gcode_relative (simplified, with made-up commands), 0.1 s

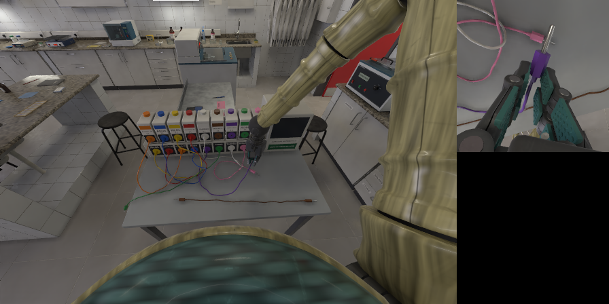R 623 -170 162, 4 -3 -100, -63 -78 0, 16. Camera 129 -6 778, 67 -5 -74, -7 -100 0

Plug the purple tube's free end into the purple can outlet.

G91 G1 X8.1 Y11.3 Z5.9 A-0.1 B0.0 C4.0 S0.5
